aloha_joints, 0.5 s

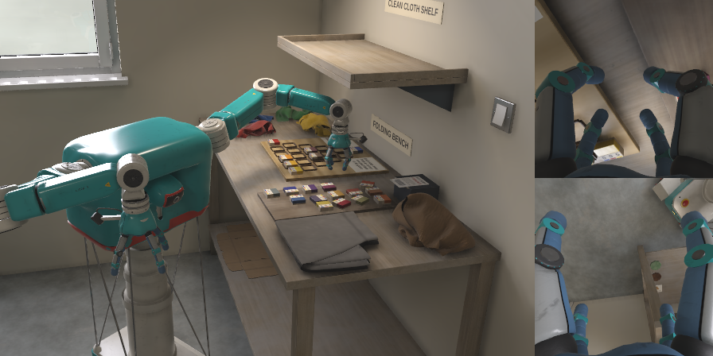R joints 87 81 -56 112 108 -102 -35, 419 -317 956, 0 1 -100, 0 100 1, 126, tips 0 -73 123, 72 0 123, 0 72 123, -72 0 123. L joints 96 119 -102 87 -73 82 -31, 311 679 873, 1 0 -100, 96 -27 1, 55, tips 0 34 123, 34 0 123, 0 -34 123, -34 0 123. Torso joints 297. Base. Camera 1366 -1002 1623, -59 71 -38, 77 64 1
[1.674, 2.069, -1.786, 1.525, -1.266, 1.425, -0.544, 0.43, 0.000, 0.034, 0.123, 0.034, 0.000, 0.123, 0.000, -0.034, 0.123, -0.034, 0.000, 0.123, 1.516, 1.407, -0.969, 1.958, 1.884, -1.779, -0.618, 1.00, 0.000, -0.073, 0.123, 0.072, 0.000, 0.123, 0.000, 0.072, 0.123, -0.072, 0.000, 0.123, 0.297, 0.000, 0.000, 0.000]

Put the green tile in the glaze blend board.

[1.664, 1.807, -1.712, 1.478, -1.250, 1.422, -0.123, 0.43, 0.000, 0.034, 0.123, 0.033, 0.000, 0.123, 0.000, -0.034, 0.123, -0.034, 0.000, 0.123, 1.516, 1.407, -0.969, 1.958, 1.885, -1.779, -0.618, 1.00, 0.000, -0.073, 0.123, 0.072, 0.000, 0.123, 0.000, 0.072, 0.123, -0.072, 0.000, 0.123, 0.297, 0.000, 0.000, 0.000]
